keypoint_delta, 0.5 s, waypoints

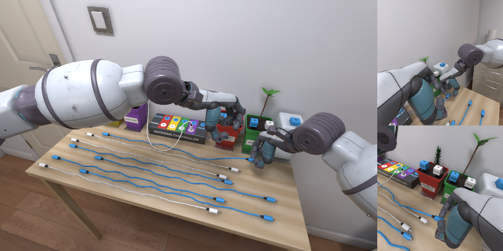R 249 507 402, -32 94 -13, 16 19 97, 0, tips 24 44 133, 27 70 136, 9 54 83. L 131 349 376, 39 90 -22, -74 16 -65, 13, tips 24 -35 133, 26 -82 135, 9 -54 92. Base. Camera 578, 1 65 76, 100 -2 0

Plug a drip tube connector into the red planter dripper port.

R504510500409411440404430442t503517492i504483490m500501496 L525540504520482472525480480t500501500i500500500m500499500 B500500500
